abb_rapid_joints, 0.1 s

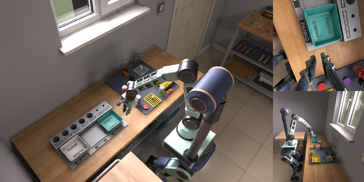R joints -18 11 9 123 -11 37 -52, 422 166 136, 19 0 -98, 98 -4 19, 18. Torso joints 309. Base. Camera -187 792 1364, 42 -50 -76, -74 -67 4
MoveAbsJ [-18.0,11.3,9.0,123.1,-11.4,36.7,-52.4], vmax, fine, tool0;
g_MoveTo 18.0;
Set_torso [308.6];
Set_base [0.0,0.0,0.0];

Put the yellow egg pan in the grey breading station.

MoveAbsJ [-11.8,8.2,7.5,126.6,-8.9,35.6,-61.7], vmax, fine, tool0;
Set_base [-0.1,0.0,0.0];
